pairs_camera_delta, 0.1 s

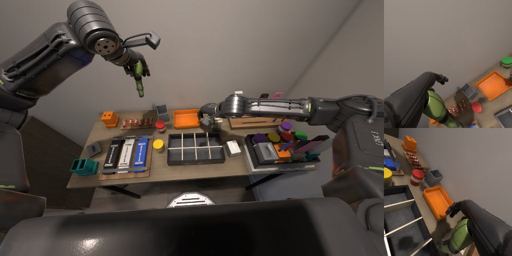R 68 -29 635, -2 55 84, -56 -70 45, 66, tips 15 6 124, 24 87 126, 6 87 126, -10 40 66, -21 39 60. L -176 -164 466, 0 56 83, 6 83 -56, 96, tips 15 12 123, 23 -106 124, 6 -106 125, -10 -40 67, -21 -39 59. Base. Head -3 56. Camera 620, 0 -56 -83

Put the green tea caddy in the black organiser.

R: position x=+7 y=-19 z=+10 rotation rx=-0.1 ry=+5.1 rz=+7.4 thumb thumb_x=+0 thumb_y=+0 thumb_z=+0 index index_x=+0 index_y=+0 index_z=+0 middle middle_x=+0 middle_y=+0 middle_z=+0 ring ring_x=+0 ring_y=+0 ring_z=-1 little little_x=+0 little_y=+0 little_z=+0 | L: position x=+0 y=+0 z=+0 rotation rx=+0.0 ry=+0.1 rz=+0.0 thumb thumb_x=+0 thumb_y=+0 thumb_z=+0 index index_x=-1 index_y=+0 index_z=+0 middle middle_x=+0 middle_y=+0 middle_z=+0 ring ring_x=+0 ring_y=+0 ring_z=+0 little little_x=+0 little_y=+0 little_z=+0 | base forward=+0 left=+0 turn_left=+0.0 | head pan=+0.0 tilt=-0.1
